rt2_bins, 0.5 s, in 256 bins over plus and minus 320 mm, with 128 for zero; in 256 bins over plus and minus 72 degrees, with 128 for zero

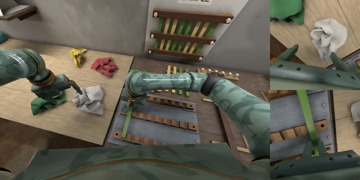R 354 8 53, 2 12 -99, 25 96 12, 19. L 376 323 128, 0 0 -100, 39 -92 0, 110. Base. Camera 152 -2 519, 54 -2 -84, -3 -100 0

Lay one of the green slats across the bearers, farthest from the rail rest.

0 128 128 126 132 126 128 255 128 128 128 128 128 128 0 128 128 128
